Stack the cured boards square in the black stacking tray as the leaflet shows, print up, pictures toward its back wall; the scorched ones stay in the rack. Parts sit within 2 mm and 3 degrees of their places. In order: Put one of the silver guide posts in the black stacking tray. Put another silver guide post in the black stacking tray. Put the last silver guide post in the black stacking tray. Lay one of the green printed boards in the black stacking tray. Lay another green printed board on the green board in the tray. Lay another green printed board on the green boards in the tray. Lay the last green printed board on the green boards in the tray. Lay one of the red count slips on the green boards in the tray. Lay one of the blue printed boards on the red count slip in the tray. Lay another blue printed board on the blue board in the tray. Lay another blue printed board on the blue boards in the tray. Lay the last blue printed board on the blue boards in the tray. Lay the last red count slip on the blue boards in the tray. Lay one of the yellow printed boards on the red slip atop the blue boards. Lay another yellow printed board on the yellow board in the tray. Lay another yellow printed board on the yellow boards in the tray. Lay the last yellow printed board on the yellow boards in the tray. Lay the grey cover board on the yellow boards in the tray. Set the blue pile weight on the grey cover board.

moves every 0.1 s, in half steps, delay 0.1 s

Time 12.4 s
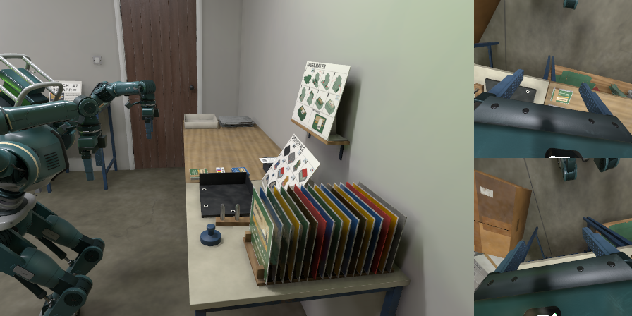C520 R390595473500600500480500598110e334550424 L406592581501600500479500598110e342551619

hold
R500498500 L500498500
R500490500e500490500 L500490500e500490500
R500480500e500480500 L500480500e500478500
R500470500e500468500 L500468500e500468500
R500462500e500462500 L500462500e500462500
R500452500e499456502 L500454500e501458498
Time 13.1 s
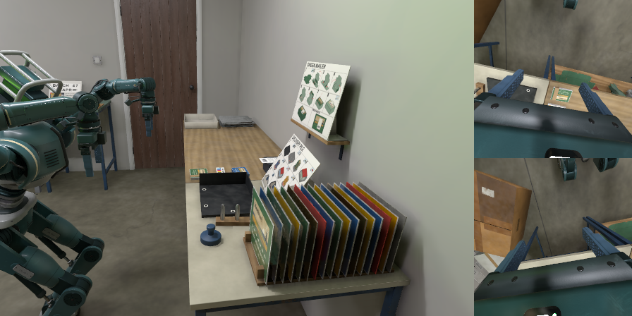C520 R390591473500600500480500598110e334547424 L406588581501600500479500598110e342547619

R500448500e499454502 L500448500e499456497
R500450500e499454502 L500448500e499456497
R500454500e500456500 L500454500e500456500
R500458500e500456500 L500458500e500456500
R500458500e500458500 L500458500e500456500
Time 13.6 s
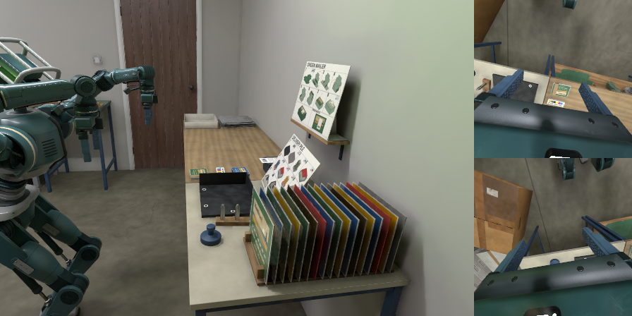C520 R390579473500600500480500598110e334535425 L406576581501600500479500598110e342536618

R500456500e500458500 L500456500e500456500
R500458500e500458500 L500458500e500458500
R500456500e500456500 L500458500e500458500
R500458500e500458500 L500460500e500458500
R500460500e500458500 L500460500e500458500
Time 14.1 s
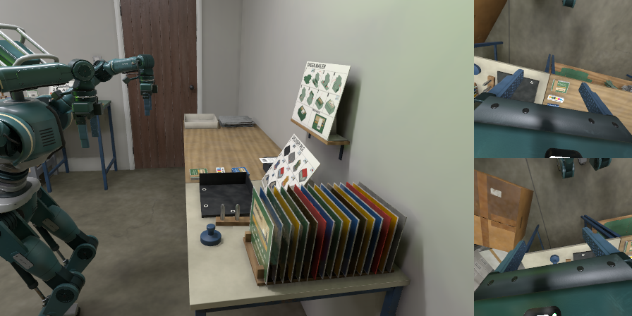C520 R390567473500600500480500598110e334524424 L406565581501600500479500598110e342524618

R500460500e500458500 L500458500e500458500
R500458500e500458500 L500458500e500458500
R500458500e500458500 L500458500e500458500
R500458500e500458500 L500458500e500458500
R500460500e501458498 L500460500e500458500
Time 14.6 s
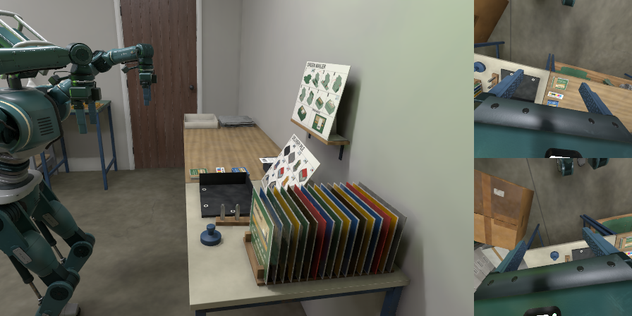C520 R390556473500600500480500598110e334513424 L406554581500600500479500598110e342513618

R500458500e500458500 L500458500e500458500
R500458500e500458500 L500458500e500458500
R500458500e500458500 L500458500e500458500
R500458500e500458500 L500458500e500458500
R500460500e500458500 L500460500e500458500
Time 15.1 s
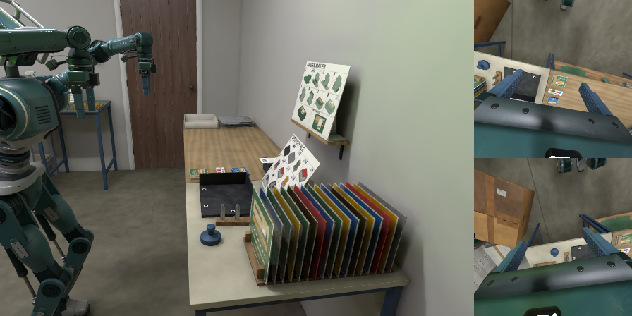C520 R390545473500600500480500598110e334502424 L406543581501600500479500598110e342502618

R500460500e500458500 L500460500e502460501
R500464500e501460498 L500464500e501460503
R500472500e502464497 L500472500e501462503
R500482500e502476497 L500482500e501474503
hold
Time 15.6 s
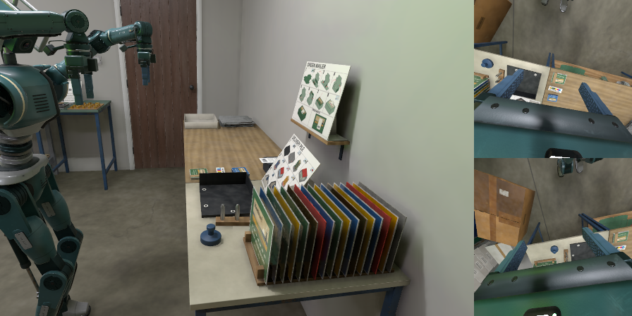C520 R390536473501600500480500598110e334491424 L406533581501600500479500598110e342492619

L500498500
hold
hold
hold
B501498502
B503495505
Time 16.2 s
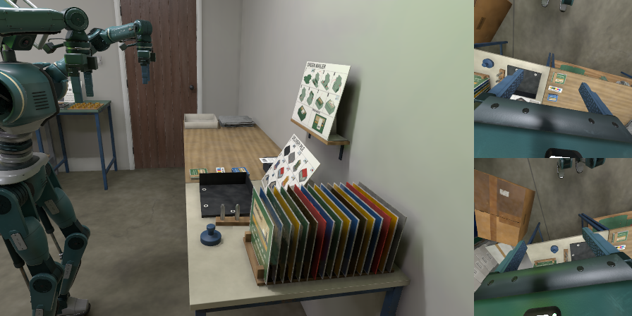C520 R390535473500600500480500598110e334490424 L406532581501600500479500598110e342491619

B505492508
B507489511
B510485514
B512482518
B514479521
